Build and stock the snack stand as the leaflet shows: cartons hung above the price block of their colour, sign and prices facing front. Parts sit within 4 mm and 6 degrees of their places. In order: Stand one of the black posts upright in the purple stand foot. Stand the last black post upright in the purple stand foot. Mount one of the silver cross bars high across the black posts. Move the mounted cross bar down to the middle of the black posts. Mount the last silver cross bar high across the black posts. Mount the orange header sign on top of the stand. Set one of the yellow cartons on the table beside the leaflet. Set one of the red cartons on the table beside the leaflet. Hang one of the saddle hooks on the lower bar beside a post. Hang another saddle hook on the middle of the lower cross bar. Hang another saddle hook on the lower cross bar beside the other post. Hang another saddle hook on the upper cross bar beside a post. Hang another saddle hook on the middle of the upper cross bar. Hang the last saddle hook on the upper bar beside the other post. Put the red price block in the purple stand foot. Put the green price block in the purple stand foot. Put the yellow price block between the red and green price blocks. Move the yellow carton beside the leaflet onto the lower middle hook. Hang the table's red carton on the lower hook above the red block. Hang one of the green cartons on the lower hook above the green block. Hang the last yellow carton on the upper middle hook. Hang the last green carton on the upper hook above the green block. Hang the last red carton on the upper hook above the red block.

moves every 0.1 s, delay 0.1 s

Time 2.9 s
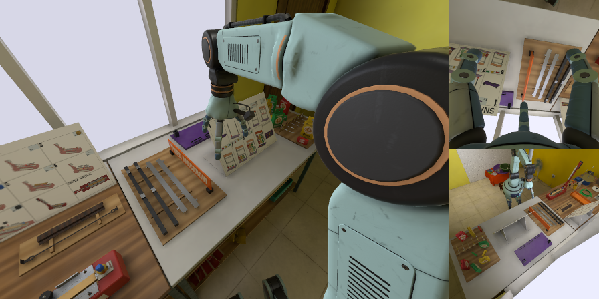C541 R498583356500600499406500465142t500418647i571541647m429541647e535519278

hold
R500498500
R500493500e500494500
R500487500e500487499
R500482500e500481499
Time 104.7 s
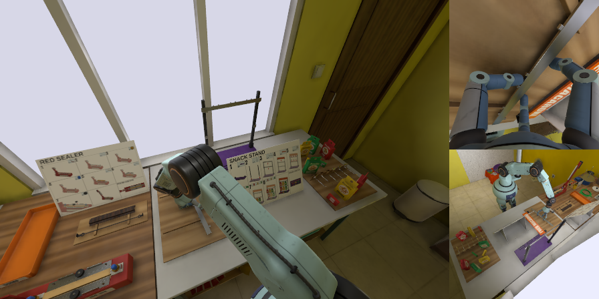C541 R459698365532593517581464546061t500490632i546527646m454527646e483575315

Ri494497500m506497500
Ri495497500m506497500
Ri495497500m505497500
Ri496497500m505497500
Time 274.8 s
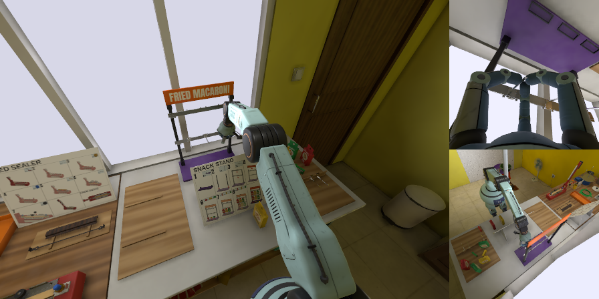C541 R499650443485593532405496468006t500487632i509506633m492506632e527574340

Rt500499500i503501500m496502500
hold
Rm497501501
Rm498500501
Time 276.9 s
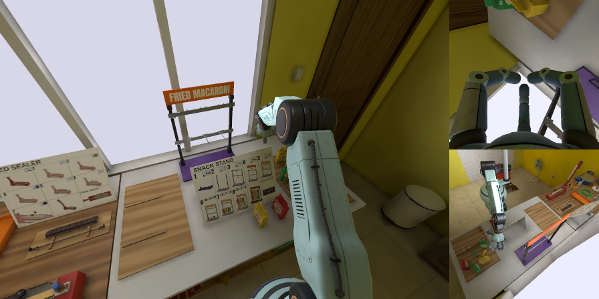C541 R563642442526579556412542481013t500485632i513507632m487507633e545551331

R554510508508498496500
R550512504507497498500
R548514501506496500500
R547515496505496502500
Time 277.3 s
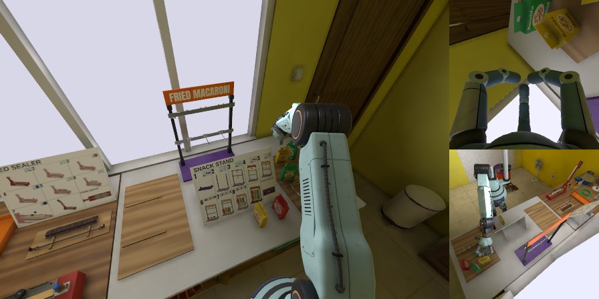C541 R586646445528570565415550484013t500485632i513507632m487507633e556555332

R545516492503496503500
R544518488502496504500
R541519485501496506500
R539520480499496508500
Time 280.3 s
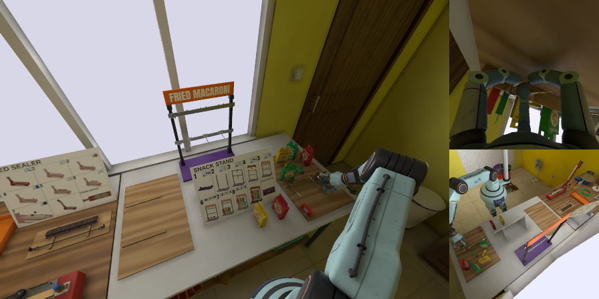C541 R642695396480584550407500464013t500485632i513507632m487507633e608583321

hold
Rt500505500i496498500m504497500
hold
Ri496498500m505497500
Rt500499500i496497500m505497500
Ri496497500m503498499
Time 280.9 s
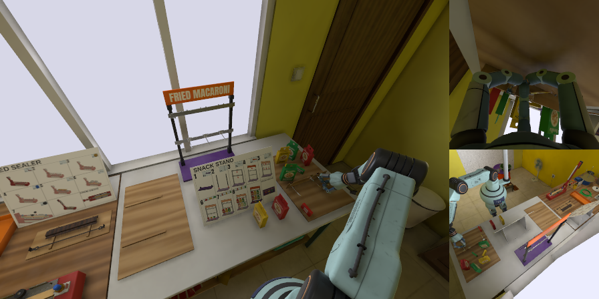C541 R642695396480584550407500464005t500489632i509506633m491505633e608583321

Rt500501499i499499498m502499498
Rt500505497i497498496m504498496
Rt500508496i494496494m507496494
R500501500i493496494m507495494
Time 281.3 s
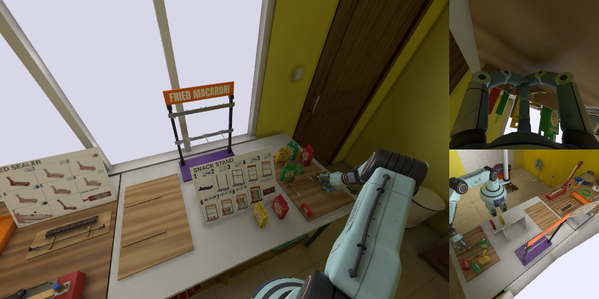C541 R642695396480584550407500464002t500489632i508505632m493504632e608583321

hold
R500500500501500500500i493495495
R500500500503500501500
R500500499505501502500
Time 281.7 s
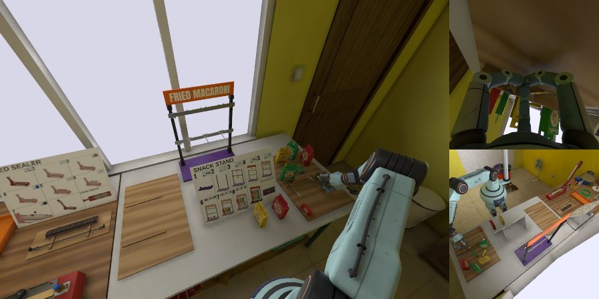C541 R642695396480584551407500464001t500490632i507505632m493504632e608583321

R500500499506501502500
R500499500505500502500
R500498500
R500497500
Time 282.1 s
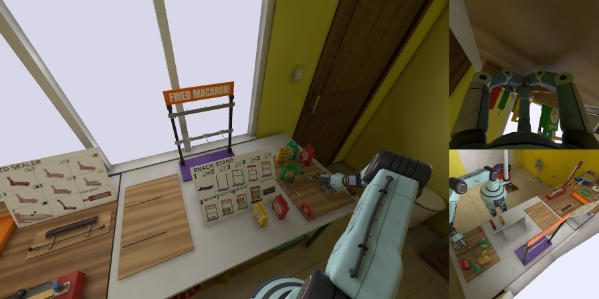C541 R642694396478579557407500464001t500490632i507505632m493504632e609583320

R500496500
R500496500
hold
R500497500
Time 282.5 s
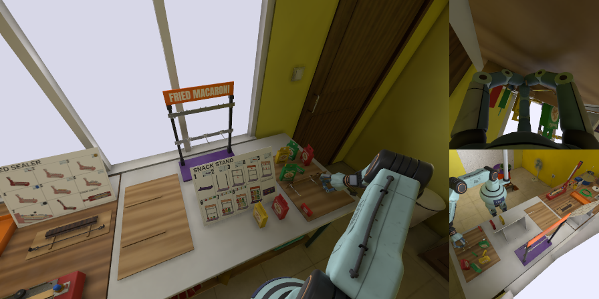C541 R642693396478579557407500464001t500490632i508505632m494504632e609583320

Rt500506496i492495493m506494494
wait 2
R500500499501500500500
R500501499502500501500i493496494m504493495
R500502499
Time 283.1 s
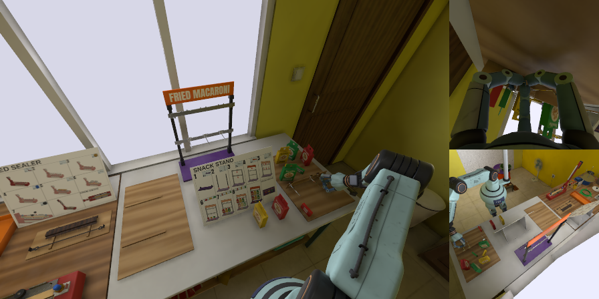C541 R642693396478579558407500464001t500490632i507504632m495505632e609583320

R500503499501500501500
hold
R500501500
hold
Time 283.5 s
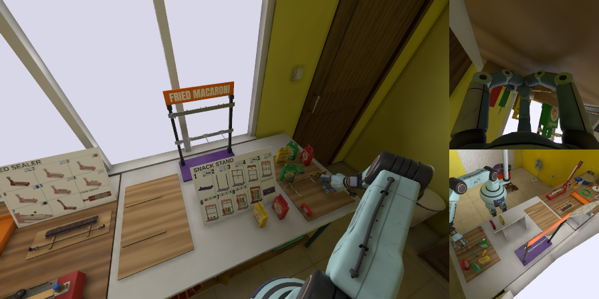C541 R642694396477578559407499464001t500490632i507504631m494504632e610584319

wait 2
R500499500501500500500
hold
R500498500i494495495m503492496
R500497500
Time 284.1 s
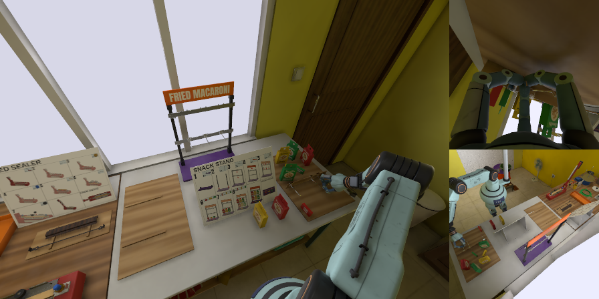C541 R642694396477577559407500464001t500490632i507504631m494504632e610584319

R500497499
R500496499
hold
R500497500
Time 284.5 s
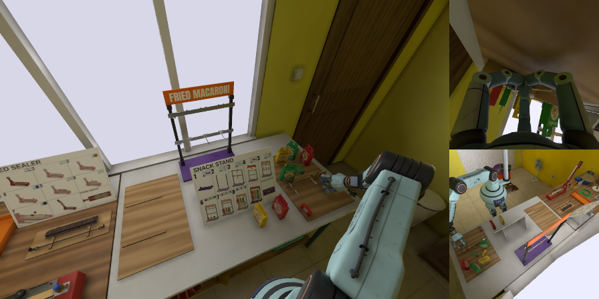C541 R642693396477577559407499464001t500490632i507504632m495504632e610583319

hold
hold
R500500500
R500502500498500499500
R500503500497500498500
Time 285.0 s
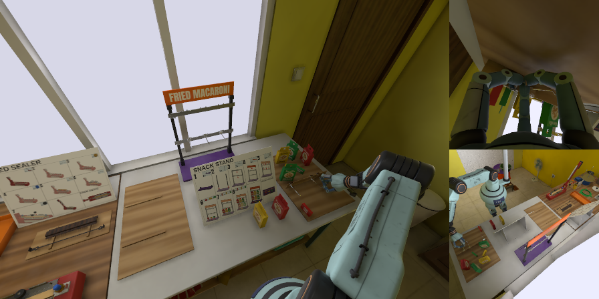C541 R642694396477577559407499464001t500490632i507503632m495504632e610583319

R500503500496500498500
hold
hold
hold
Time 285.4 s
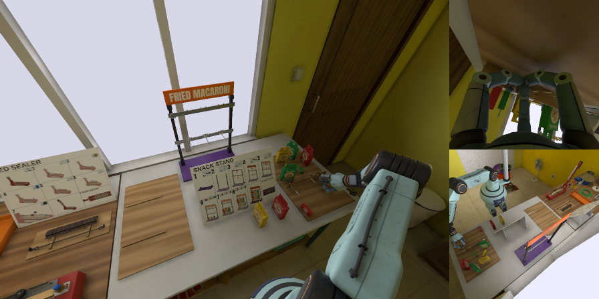C541 R642694396478580556407500464001t500490632i507504632m494503632e609584320

hold
hold
R499501499
hold
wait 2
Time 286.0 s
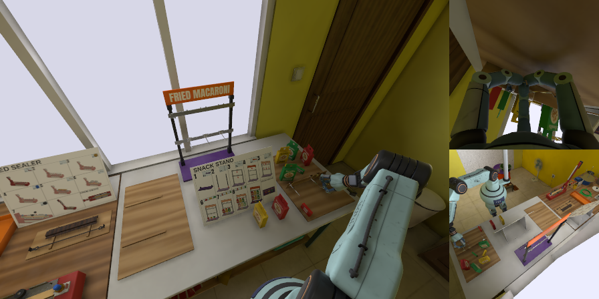C541 R642695396478580556407500464001t500489632i507503632m493503632e609583320

Rt500504498i498498498m502496498
Rt500501500i500500501m501500500
Rt500498500i502501500m498501500
Rt500496500i504502500m496502500
Rt500496499
hold
Rt500501500i503502500m497502500
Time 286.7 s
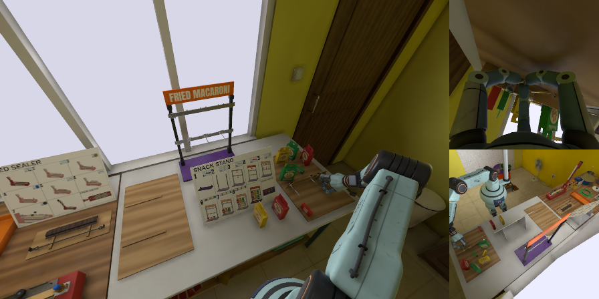C541 R642695396478580556407500464009t500485632i510505632m490505632e609583320

Rt500501500m497502500
hold
hold
R500499500498500500500
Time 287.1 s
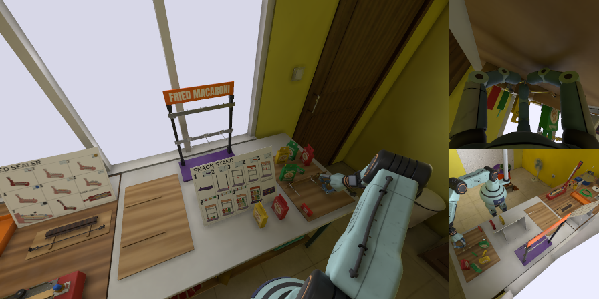C541 R642695396478580556407500464013t500485632i512507632m487507632e609583320

R500497499496500499500
R500494499495500498500
R501493499493500497500
R502493499492500497500t500500501i500501501
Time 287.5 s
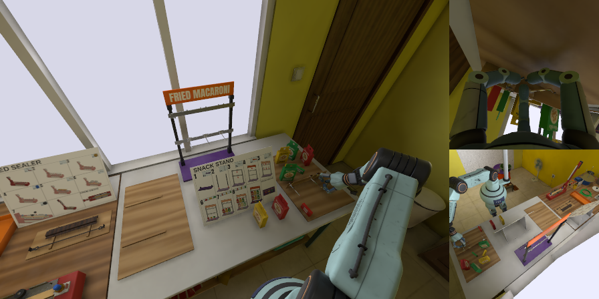C541 R642693396480584551407499464013t500485632i513507632m487507632e608582321

R501494499493500497500
R500496499495500498500
hold
hold
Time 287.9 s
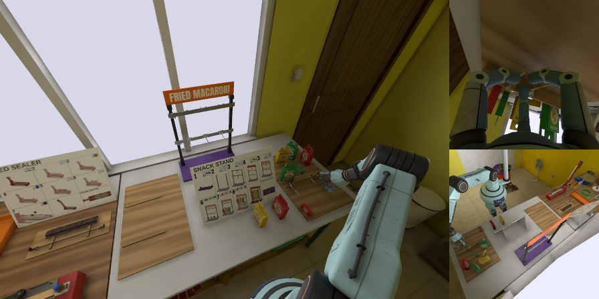C541 R643691395483589543407499464014t500485633i513508633m487507632e606579322

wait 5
R501499500
hold
hold
hold
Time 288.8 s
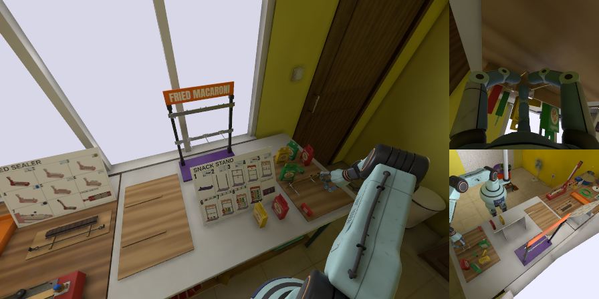C541 R643691395483589543407499464014t500485633i513508633m487507632e606579322

R501505501
R501510501
R501509500
R500505500
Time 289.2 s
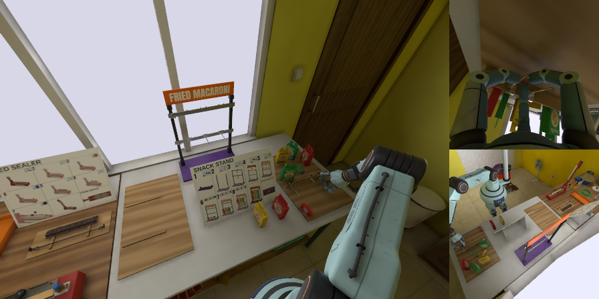C541 R643693395483589543407499464014t500485633i513508633m487507632e606581322

R500502500
hold
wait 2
Rt500505500i496497500m504498500
hold
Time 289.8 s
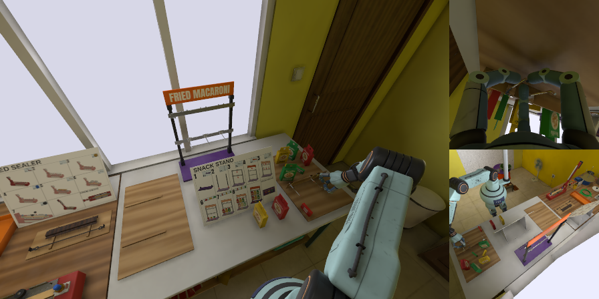C541 R643694395483589543407499464014t500485633i513508633m487507632e607582322

Rt500505500i495497500m504498500
Rt500500499i495497500m501500500
Rt500502498i497498497m503498498
Rt500506496i494496494m507495495
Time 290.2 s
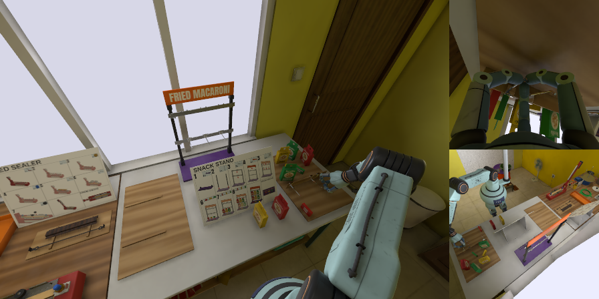C541 R643694395483589543407499464005t500489633i509506634m490506633e607582322

Rt500509494i491494491m510494492
Rt500509494
R501500500i491493493m509494493
Rm507494494
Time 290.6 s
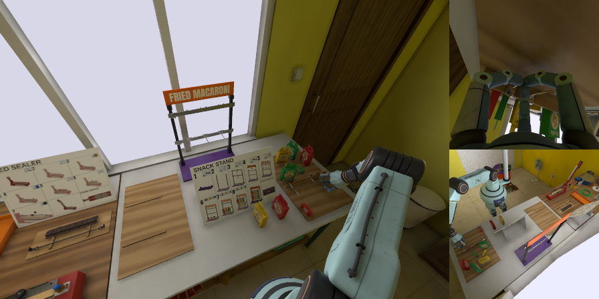C541 R643694395483589543407499464001t500491632i506505631m494505631e607582322

R500500500501500501500
R500500500503500501500
R500500499504500501500
R500499500504500502500
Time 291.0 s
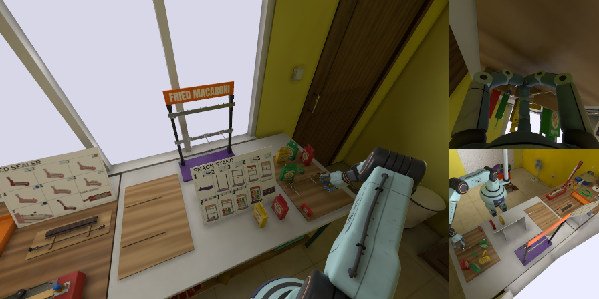C541 R643694395482588545407499464001t500491631i506505631m494505631e607582322

R500498500503500502500i493492493m507493494
R500497500
R500497499
R500496499
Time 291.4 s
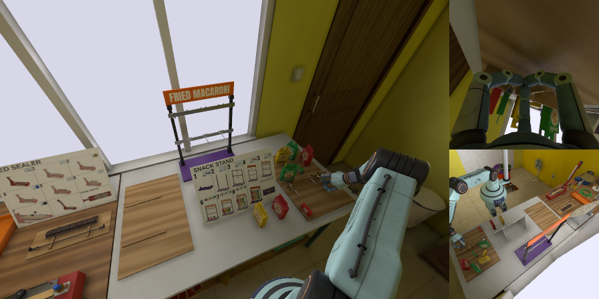C541 R643694395480585548407499464000t500491632i506504631m494505631e608582321

R500496500
hold
hold
hold
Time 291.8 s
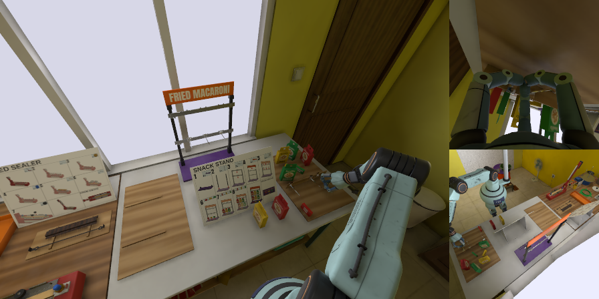C541 R643693395480585548407499464000t500491632i507504632m495505631e608582321

R500499499498500499500t500508495i492492492m505492493
R500501499495500497500
R500502500495500497500
R500502500496500498500
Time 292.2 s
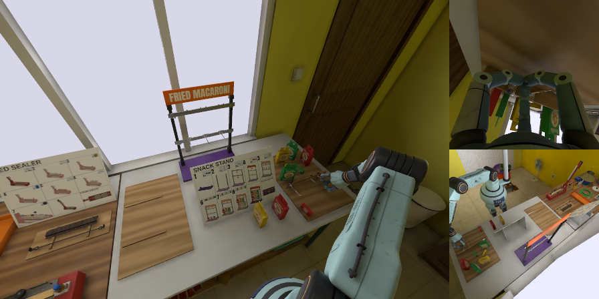C541 R643694395482588545407500464000t500490632i507504632m494505631e607582321

R500502500497500499500
hold
hold
Ri493492493
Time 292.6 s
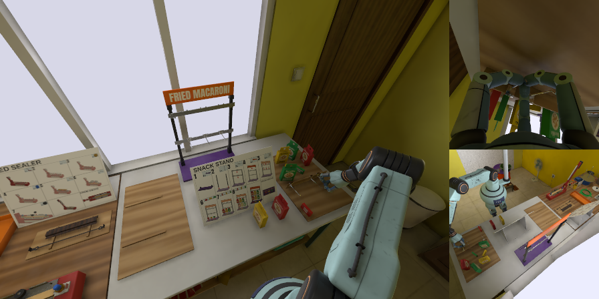C541 R643694395483589542407499464000t500490632i506504631m494504631e606582322

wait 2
Rt500505497i496496496m503496497
Rt500501500i499500500m501500500
Rt500498500i502501500m498501500
Rt500496500i503501500m497502500
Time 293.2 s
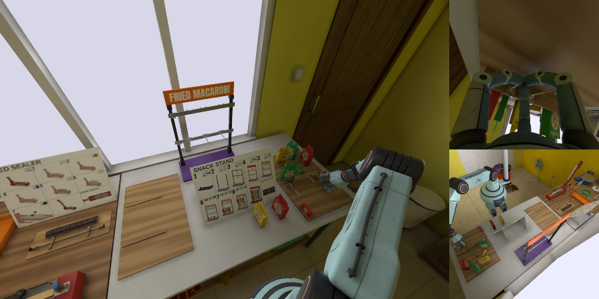C541 R643694395483589542407499464002t500489633i507505632m494505631e606582322

hold
hold
Rt500500499i502501500m498501501
Rt500501500i502501500m498500501
